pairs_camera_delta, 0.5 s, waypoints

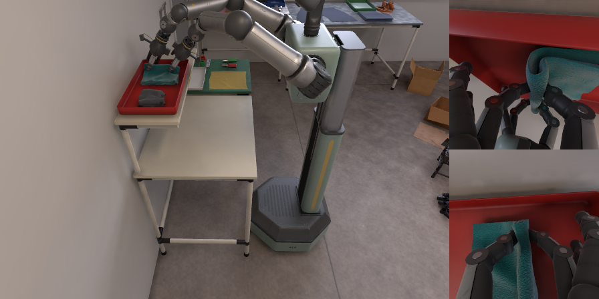R -373 -412 1438, -51 65 56, 1 -65 76, 5, tips 0 -14 145, 23 77 145, 0 8 147, -23 77 145. L -263 -421 1449, -59 42 69, -16 78 -61, 5, tips 0 29 144, 23 -78 145, 0 6 143, -23 -85 143. Base. Camera 1039, -2 -74 -67

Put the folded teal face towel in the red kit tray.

R: position x=+0 y=-2 z=+22 rotation rx=+6.6 ry=+3.0 rz=+2.4 grip=-5 thumb thumb_x=+0 thumb_y=+25 thumb_z=-13 index index_x=+0 index_y=+1 index_z=+0 middle middle_x=+0 middle_y=-37 middle_z=-25 | L: position x=+2 y=-2 z=+21 rotation rx=+5.6 ry=+3.4 rz=+2.8 grip=-5 thumb thumb_x=+0 thumb_y=-23 thumb_z=-8 index index_x=+0 index_y=-1 index_z=+0 middle middle_x=+0 middle_y=+27 middle_z=-21 ring ring_x=+0 ring_y=+0 ring_z=+0 | base forward=+0 left=+0 turn_left=+0.0
